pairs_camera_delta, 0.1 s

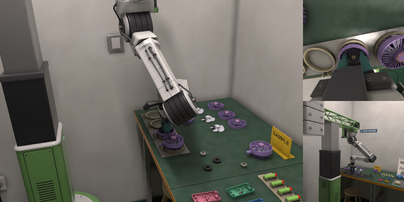R 69 143 1346, 4 93 38, 23 36 -90, 38. Base. Camera 672, -4 -93 -38

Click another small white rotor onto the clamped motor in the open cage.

position x=+0 y=-4 z=-2 rotation rx=+0.0 ry=+0.1 rz=+0.0 grip=+9 | base forward=+0 left=+0 turn_left=+0.0
